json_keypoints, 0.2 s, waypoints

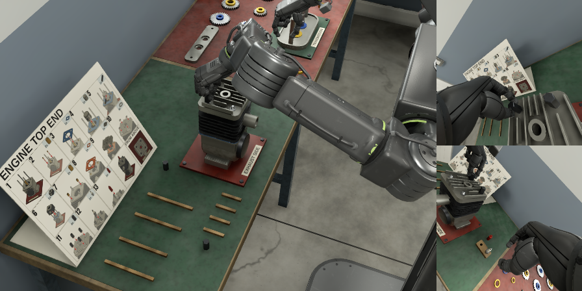R 454 -289 1072, 0 0 -100, 97 26 0, 15, tips 13 20 104, 13 59 105, 5 36 62, -8 34 55, -18 33 50. L 566 -15 1040, 3 2 -100, -90 -44 -3, 0, tips 5 -32 105, 22 -46 106, 6 -38 58, -8 -35 52, -18 -34 47. Base. Camera 150 930 1954, 26 -63 -73, -92 -38 1
{"right": {"points": [454.2, -289.2, 1192.2, 437.5, -293.3, 1072.2, 470.9, -284.4, 1072.2], "thumb": [12.5, 20.3, 104.0], "index": [12.7, 58.6, 105.0], "middle": [5.5, 36.4, 62.4], "ring": [-8.0, 33.7, 55.1], "little": [-18.0, 32.9, 50.0]}, "left": {"points": [562.7, -17.2, 1160.0, 556.7, -19.7, 1039.8, 574.7, -10.9, 1040.4], "thumb": [5.2, -32.3, 104.7], "index": [22.3, -46.0, 106.1], "middle": [5.6, -37.6, 58.2], "ring": [-8.4, -34.5, 51.8], "little": [-17.8, -34.2, 47.2]}, "base": [0.0, 0.0, 0.000]}

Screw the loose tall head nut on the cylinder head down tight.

{"right": {"points": [454.6, -289.1, 1192.1, 438.0, -293.2, 1072.1, 471.1, -284.4, 1072.1], "thumb": [11.9, 20.4, 104.0], "index": [12.1, 58.2, 105.1], "middle": [5.4, 36.7, 62.2], "ring": [-8.0, 33.7, 55.2], "little": [-17.9, 32.9, 50.1]}, "left": {"points": [563.1, -17.2, 1159.5, 556.7, -19.8, 1039.2, 575.3, -10.7, 1039.8], "thumb": [0.6, -29.5, 104.8], "index": [25.0, -49.2, 106.2], "middle": [5.6, -37.6, 57.4], "ring": [-8.4, -35.0, 51.4], "little": [-18.2, -34.2, 47.4]}, "base": [0.2, 0.0, 0.000]}
